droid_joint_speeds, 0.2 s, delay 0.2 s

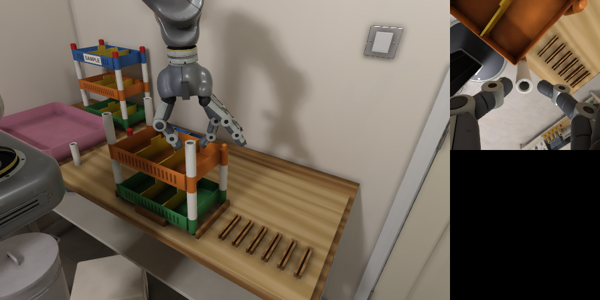R joints 38 3 7 130 -15 52 6, 391 -204 1115, 4 -3 -100, 64 -77 5, 35, tips 0 -30 176, 30 115 165, 0 28 178, -30 112 166. Torso joints 856. Camera -60 -571 1422, 74 45 -50, 53 -85 3

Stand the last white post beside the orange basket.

[-0.13, -0.28, 0.11, -0.05, -0.09, 0.40, 0.10, 0.75, 0.000, 0.000, 0.000, 0.000, 0.005, -0.007, 0.000, 0.000, 0.000, 0.000, 0.005, -0.008, 0.000]
